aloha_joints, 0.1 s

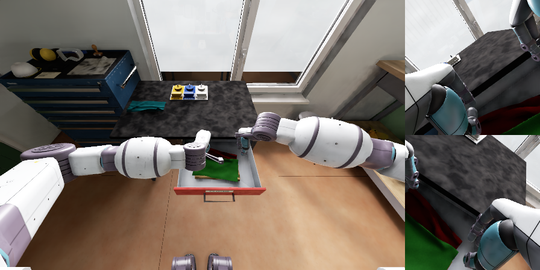R joints 79 59 -78 124 44 -75 67, 575 -207 814, -24 0 -97, 97 0 -24, 24, tips 21 36 153, 30 80 154, 6 80 154. L joints 78 37 -90 123 2 -82 86, 602 -12 804, 25 -3 -97, -96 11 -25, 5, tips 27 -47 132, 25 -84 159, 7 -60 121. Torso joints 465. Base. Head 0 52. Camera 199 0 1418, 62 0 -79, 0 -100 0
[1.354, 0.638, -1.567, 2.154, 0.032, -1.426, 1.493, 0.04, 0.027, -0.047, 0.132, 0.025, -0.084, 0.159, 0.007, -0.060, 0.121, 1.377, 1.038, -1.353, 2.159, 0.760, -1.303, 1.174, 0.20, 0.021, 0.036, 0.153, 0.030, 0.080, 0.154, 0.006, 0.080, 0.154, 0.465, 0.000, 0.000, 0.000, 0.000, 0.907]

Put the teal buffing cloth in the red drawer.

[1.355, 0.638, -1.567, 2.154, 0.032, -1.426, 1.493, 0.94, 0.022, 0.012, 0.152, 0.030, -0.127, 0.155, 0.006, -0.121, 0.155, 1.377, 1.038, -1.353, 2.159, 0.760, -1.302, 1.174, 0.20, 0.021, 0.036, 0.153, 0.030, 0.079, 0.154, 0.006, 0.081, 0.154, 0.465, 0.000, 0.000, 0.000, -0.001, 0.907]
